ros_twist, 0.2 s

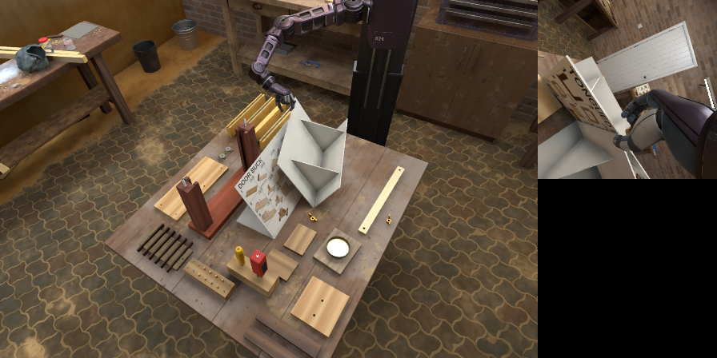R 493 -383 289, 43 22 -87, -3 97 23, 29, tips 12 19 105, 20 61 105, 5 61 105, -8 34 55, -18 33 50. Base. Camera 1635 -95 1232, -60 -22 -77, -24 97 -8

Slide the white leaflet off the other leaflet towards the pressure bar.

twist: {linear: {x: -0.002, y: 0.044, z: -0.075}, angular: {x: 0.00, y: 0.00, z: 0.00}}
gripper: {position: 0.016}
thumb: {thumb_x: 0.001, thumb_y: 0.026, thumb_z: -0.006}
index: {index_x: -0.001, index_y: -0.016, index_z: -0.001}
middle: {middle_x: 0.000, middle_y: -0.020, middle_z: -0.001}
ring: {ring_x: 0.000, ring_y: 0.000, ring_z: -0.003}
little: {little_x: 0.000, little_y: 0.000, little_z: 0.000}
cmd_vel: {linear: {x: 0.000, y: 0.000}, angular: {z: 0.00}}
